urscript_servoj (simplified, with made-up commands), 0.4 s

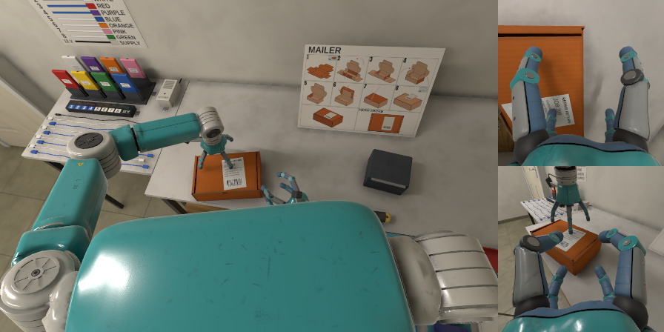R joints -4 37 -58 125 129 28 23, 319 -70 910, 79 59 -18, 32 -64 -69, 70, tips 0 -42 123, 41 0 123, 0 42 124, -42 0 123. L joints 71 27 -84 79 65 -77 -67, 498 118 856, 16 14 -98, 73 65 21, 126, tips 0 73 123, 73 0 123, 0 -73 123, -73 0 123. Torso joints 519. Base. Camera -10 -69 1653, 48 8 -87, -6 -99 -13
right: servoj([-0.0684, 0.6426, -1.0110, 2.1873, 2.2513, 0.4954, 0.4002])
right: rq_move(113)
right: set_thumb([0.000, -0.042, 0.123])
right: set_index([0.041, 0.000, 0.123])
right: set_middle([0.000, 0.042, 0.124])
right: set_ring([-0.042, 0.000, 0.123])
left: servoj([1.2324, 0.4669, -1.4703, 1.3854, 1.1340, -1.3426, -1.1705])
left: rq_move(0)
left: set_thumb([0.000, 0.073, 0.123])
left: set_index([0.073, 0.000, 0.123])
left: set_middle([0.000, -0.073, 0.123])
left: set_ring([-0.073, 0.000, 0.123])
set_torso([0.519])
set_base([0.000, 0.000, 0.0000])

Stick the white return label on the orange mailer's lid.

right: servoj([-0.0671, 0.6428, -1.0111, 2.1870, 2.2532, 0.4959, 0.4000])
right: set_index([0.042, 0.000, 0.123])
right: set_middle([0.000, 0.042, 0.123])
left: servoj([1.2320, 0.4508, -1.4698, 1.3317, 1.1380, -1.3292, -1.2038])
left: rq_move(10)
left: set_middle([0.000, -0.072, 0.123])
